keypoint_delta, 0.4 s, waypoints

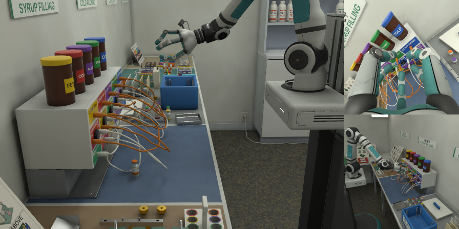R -49 212 1418, -95 31 -6, 32 94 -14, 47, tips 0 -32 147, 30 -10 146, 19 25 146, -18 25 147, -30 -10 147. Base. Camera 1375, -1 33 94, 100 2 0

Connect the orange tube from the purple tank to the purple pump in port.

R502493503496488502503511499t500494500i506499500m504505500r496505500l494498500 B500500500
